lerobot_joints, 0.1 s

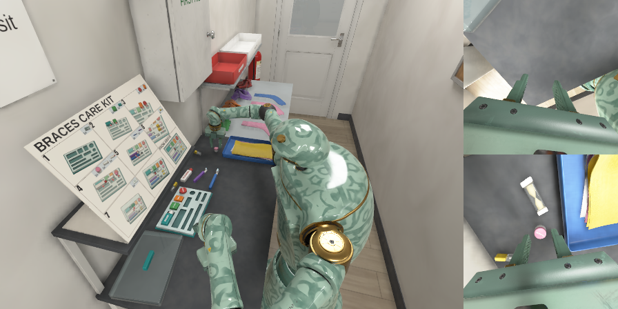R joints 94 94 -87 84 -118 98 -112, 401 -632 40, 0 0 -100, -95 30 0, 42. L joints 99 47 -73 130 140 -126 66, 409 170 124, -2 -2 -100, -88 -47 2, 50. Torso joints 193. Base. Camera 400 583 887, -6 -80 -60, -100 7 0
{"right_j1.pos": 94.5, "right_j2.pos": 93.6, "right_j3.pos": -87.4, "right_j4.pos": 83.9, "right_j5.pos": -118.5, "right_j6.pos": 98.4, "right_j7.pos": -112.2, "right_grip.pos": 38, "left_j1.pos": 98.5, "left_j2.pos": 46.5, "left_j3.pos": -73.2, "left_j4.pos": 129.9, "left_j5.pos": 139.7, "left_j6.pos": -126.3, "left_j7.pos": 66.0, "left_grip.pos": 46, "t1.pos": 193.0, "forward.pos": 0.0, "left.pos": 0.0, "turn_left.pos": 0.0}

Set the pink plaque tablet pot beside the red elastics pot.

{"right_j1.pos": 94.0, "right_j2.pos": 93.6, "right_j3.pos": -87.9, "right_j4.pos": 83.8, "right_j5.pos": -117.7, "right_j6.pos": 97.1, "right_j7.pos": -111.7, "right_grip.pos": 38, "left_j1.pos": 98.5, "left_j2.pos": 46.5, "left_j3.pos": -73.2, "left_j4.pos": 129.9, "left_j5.pos": 139.7, "left_j6.pos": -126.3, "left_j7.pos": 66.0, "left_grip.pos": 46, "t1.pos": 193.1, "forward.pos": 0.0, "left.pos": 0.1, "turn_left.pos": 0.0}
